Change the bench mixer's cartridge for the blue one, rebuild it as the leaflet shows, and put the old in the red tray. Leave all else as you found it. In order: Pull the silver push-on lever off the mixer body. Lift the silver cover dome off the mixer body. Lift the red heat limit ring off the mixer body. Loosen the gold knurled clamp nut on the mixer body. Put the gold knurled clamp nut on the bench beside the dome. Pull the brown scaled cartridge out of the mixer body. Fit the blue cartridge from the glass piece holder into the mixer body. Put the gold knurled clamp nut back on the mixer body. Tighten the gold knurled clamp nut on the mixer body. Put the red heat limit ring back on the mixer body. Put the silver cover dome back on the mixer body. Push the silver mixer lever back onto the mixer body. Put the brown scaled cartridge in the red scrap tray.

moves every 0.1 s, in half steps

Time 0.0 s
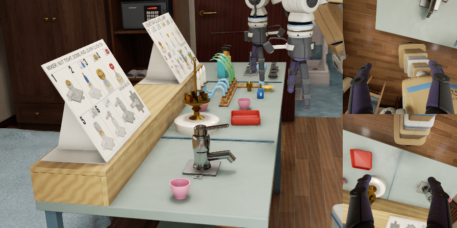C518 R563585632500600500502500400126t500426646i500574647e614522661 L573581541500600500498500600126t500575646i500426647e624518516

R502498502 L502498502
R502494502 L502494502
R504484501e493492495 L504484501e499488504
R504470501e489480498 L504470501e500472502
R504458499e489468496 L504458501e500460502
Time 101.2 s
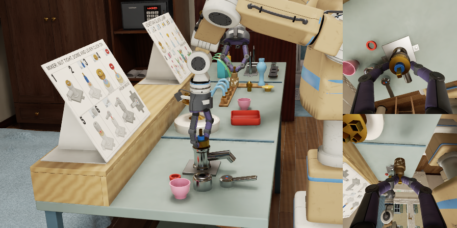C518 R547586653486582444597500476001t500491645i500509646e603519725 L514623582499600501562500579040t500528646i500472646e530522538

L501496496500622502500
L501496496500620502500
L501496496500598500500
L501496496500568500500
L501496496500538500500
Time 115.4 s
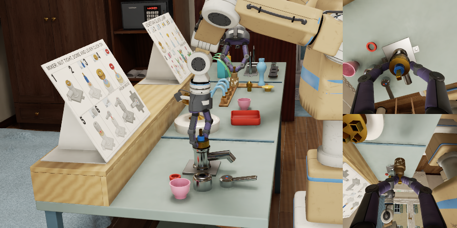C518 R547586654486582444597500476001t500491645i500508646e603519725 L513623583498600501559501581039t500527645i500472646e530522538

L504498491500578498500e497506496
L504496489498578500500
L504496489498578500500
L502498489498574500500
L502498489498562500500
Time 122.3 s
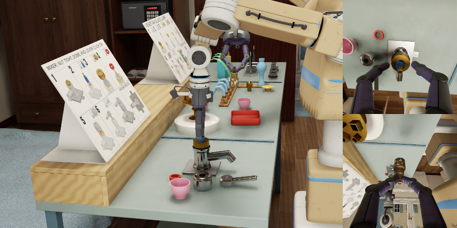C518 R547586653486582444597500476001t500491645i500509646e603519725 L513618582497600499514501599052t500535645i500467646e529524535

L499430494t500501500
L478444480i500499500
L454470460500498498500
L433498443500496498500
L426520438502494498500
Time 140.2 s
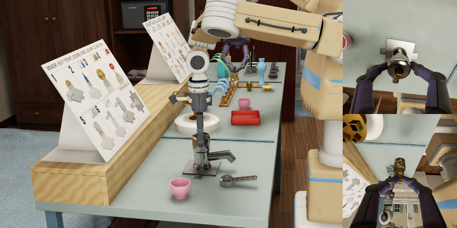C518 R547586653486582444597500476001t500491645i500509646e603519725 L513622583500600501504499600045t500529645i500468646e527529535

L501498496
L501496496
L501496496
L501494496
hold
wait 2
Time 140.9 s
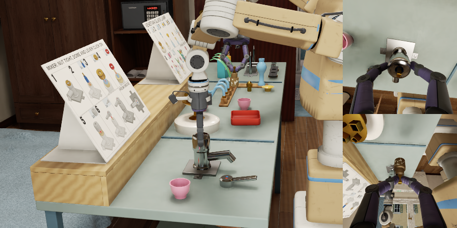C518 R547586653486582444597500476001t500491645i500509646e603519725 L513622583501600501504499600045t500529645i500468646e527528535

L502494498t500481494i500529491
Lt500499500i500501500
L502492498t500502500i500498500
L502490498t500504500i500496500
L502478498t500507500i500494500
L502464498t500508500i500494500e508472501
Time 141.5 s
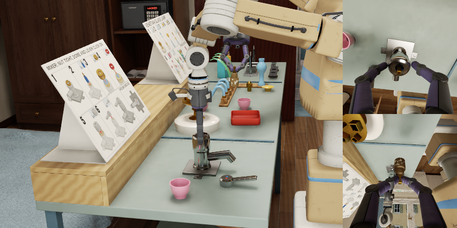C518 R547586653486582444597500476001t500491645i500509646e603519725 L513619583500600501504499600057t500536645i500463646e528527534

L504450497t500505500i500497500e511466502
L505442493t500502501
L515450473
L529468448500498498500
L541488425500494498500
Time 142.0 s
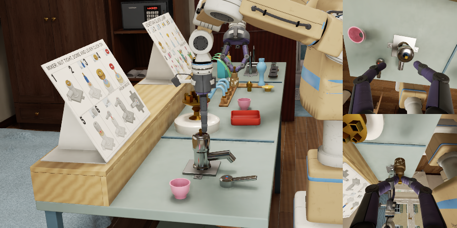C518 R547586653486582444597500476001t500491645i500509646e603519725 L517608576500600502503498600062t500539646i500461646e530519528

L545506414498492500500
L547520412498490500500
L546530416500486498500
L540552430500484498500
L529572450498486498500
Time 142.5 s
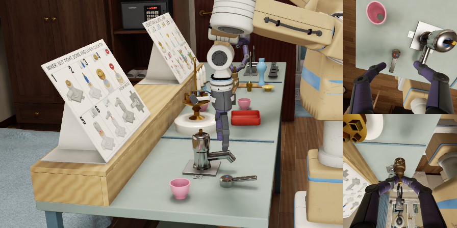C518 R547586653486582444597500476001t500491645i500509646e603519725 L528617556500600501492499600062t500539646i500461646e531523508

L517576472498488500500e487548496
L508568488500490500500e489542504
L504552497500494500500
L504536499500496500500
L502514500
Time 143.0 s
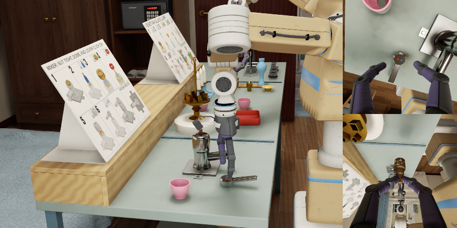C518 R547586653486582444597500476001t500491645i500509646e603519725 L529632553501600500485500599062t500539646i500461646e528533508

hold
L502498498
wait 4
L502498500
L502498502
hold
hold
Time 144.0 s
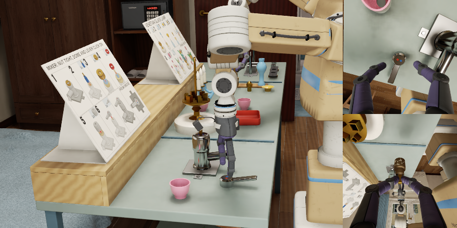C518 R547586653486582444597500476001t500491645i500509646e603519725 L529632554500600500485500599062t500539646i500461646e528534508

hold
L502514498t500495500i500505500
L502530498
L502538498t500495500i500505500
L502536498500502502500t500495500i500505500
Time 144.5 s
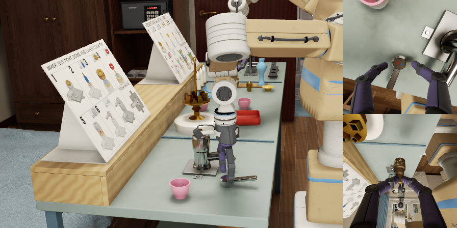C518 R547586653486582444597500476001t500491645i500509646e603519725 L529638553500600500485500599053t500534646i500465647e528538509

L502528500t500494500i500505500
L504516499t500494500i500505500
L502506498t500494500i500505500
Lt500494500i500505500
L502498500t500494500i500505500
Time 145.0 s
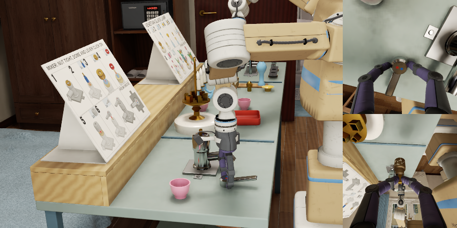C518 R547586653486582444597500476001t500491645i500509646e603519725 L529642553500600500486500599037t500525646i500472647e527541509

Lt500494500i500505500
Lt500498500i500501500
Lt500486495i500520494
L502498498t500474488i500538482
Lt500465480i500550470
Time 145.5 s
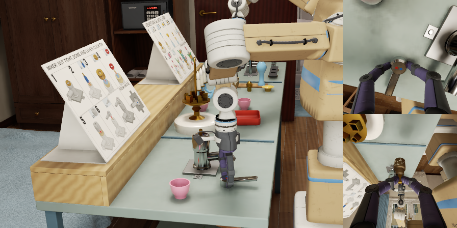C518 R547586653486582444597500476001t500491645i500509646e603519725 L529642553500600500486500599030t500521646i500474646e527541509

L502494498t500466481
L502470500t500466482i500550470
L502440500
L502412500
L502398502e517428491
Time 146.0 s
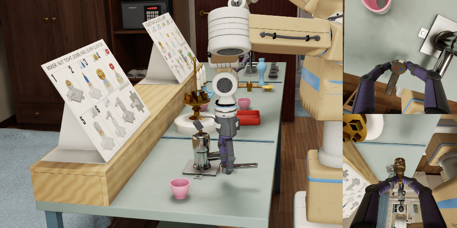C518 R547586653486582444597500476001t500491645i500509646e603519725 L529629553499600501486499599029t500520645i500474646e528534507

L498388509500500498500
L490392522497500496500
L476410545497500494500
L464428570
L455454586499498496500
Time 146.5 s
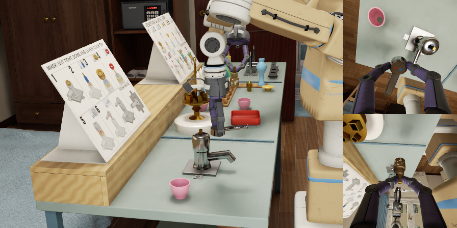C518 R547586653486582444597500476001t500491645i500509646e603519725 L523606564502600500486501599029t500520645i500474646e532518513

L454474592499498496500
L457490585
L464500572
L477514543502500500500
L491522518
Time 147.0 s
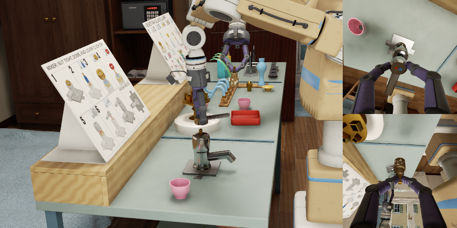C518 R547586654486582444597500476001t500491645i500509646e603519725 L513607582505600499485502599029t500520645i500474646e530519535

L498518500
hold
hold
hold
hold
hold
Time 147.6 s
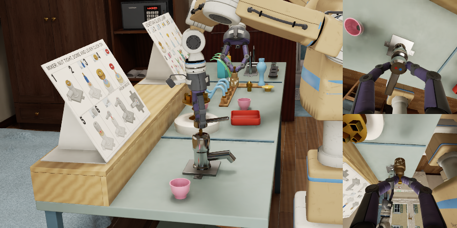C518 R547586653486582444597500476001t500491645i500509646e603519725 L513608583505600500485501599029t500520645i500474646e530521535

hold
hold
hold
L501498496
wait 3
L504498497
L504500499498502500500t500468483i500550469
L502504500
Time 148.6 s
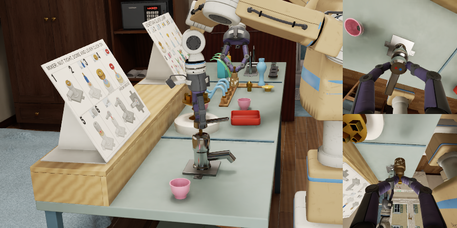C518 R547586653486582444597500476001t500491645i500509646e603519725 L513609583504600499486502599029t500520645i500474646e530521535

L502506500
L502506500500500502500
L502506498
L502506498
L504506497
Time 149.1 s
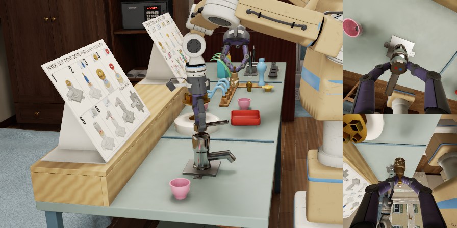C518 R547586653486582444597500476001t500491645i500509646e603519725 L513611583504600499486502599029t500520645i500474646e529522536

L504506497
L502508498
L502508498
L502506498
L502504498
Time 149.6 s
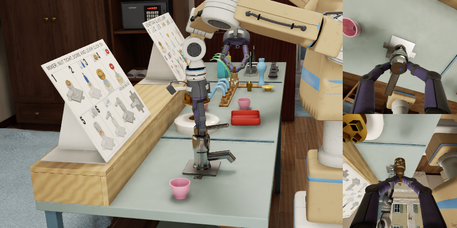C518 R547586653486582444597500476001t500491645i500509646e603519725 L513614583504600499486502599029t500520645i500474646e529524536

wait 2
L502502498
L502506498
L502508498
L502512498
hold
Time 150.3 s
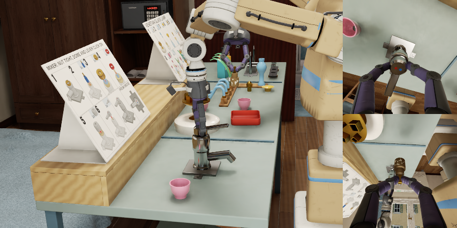C518 R547586653486582444597500476001t500491645i500509646e603519725 L513614583503600499486502599029t500520645i500474646e529524537

L503514495
L503516495
Lt500467482i500549471
L501516496
hold
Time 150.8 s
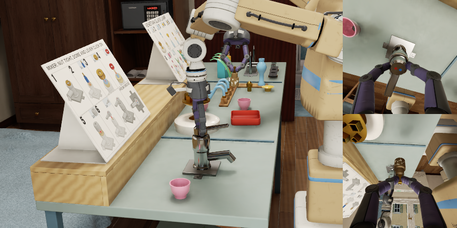C518 R547586653486582444597500476001t500491645i500509646e603519725 L513615583503600499486502599029t500520644i500474645e529524537

hold
L503508495
L503502495
L501500496
L501496496
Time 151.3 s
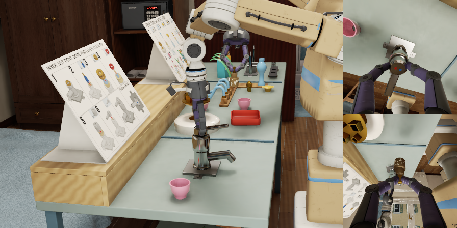C518 R547586653486582444597500476001t500491645i500509646e603519725 L513614583504600498486502599029t500520645i500474646e529524537

L503494495
hold
L501494496
hold
hold
R511506518 Lt500482493i500528490
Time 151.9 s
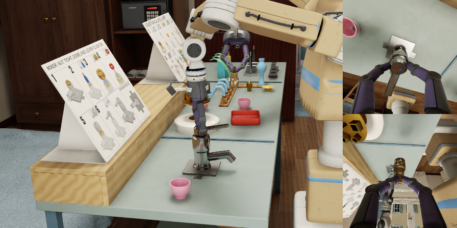C518 R547586654486582444597500476001t500491645i500509646e603519725 L513614583504600499486502599029t500520645i500474646e529524536

R520516541 Lt500499500i500501500
R530524564 L502492498t500502500i500498500
R534530577502500498500 L502488498t500503500i500496500
R538534585 L502470498t500508500i500494500
R537534583502500498500 L503448495t500510500i500494500e513464502
